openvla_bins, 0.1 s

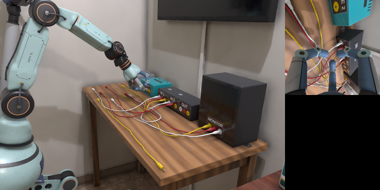R 9 -32 1227, 58 73 36, 77 -36 -52, 23, tips 0 -19 133, 17 10 132, -17 10 132. Base. Camera 436, 1 -95 -31

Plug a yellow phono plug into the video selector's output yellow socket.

124 127 131 127 109 132 41 128 128 128 128 128 128 128 128 128 128 128 128
